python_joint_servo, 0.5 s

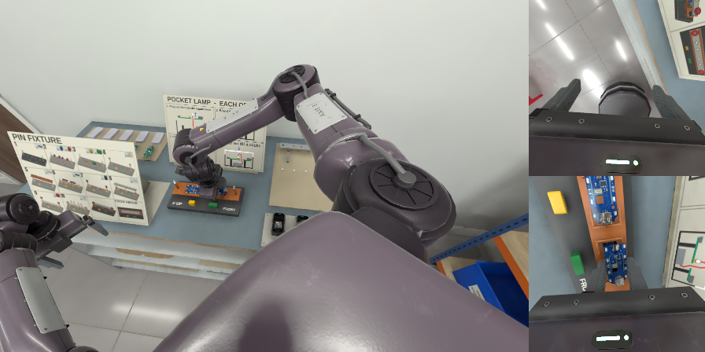R joints 86 42 -112 94 -71 -22 111, 508 -270 60, 18 -26 -95, 50 -81 31, 29. L joints 39 -8 1 63 -30 -104 33, 621 129 107, 0 0 -100, 0 -100 0, 110. Torso joints 777. Base. Head -49 52. Camera 106 -58 681, 40 -47 -79, -76 -65 0
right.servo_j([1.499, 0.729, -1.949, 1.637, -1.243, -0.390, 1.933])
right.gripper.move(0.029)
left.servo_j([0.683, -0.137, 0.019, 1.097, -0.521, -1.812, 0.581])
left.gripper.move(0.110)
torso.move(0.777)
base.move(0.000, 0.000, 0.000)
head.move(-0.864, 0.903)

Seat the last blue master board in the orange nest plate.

right.servo_j([1.493, 0.722, -1.951, 1.636, -1.241, -0.397, 1.926])
right.gripper.move(0.000)
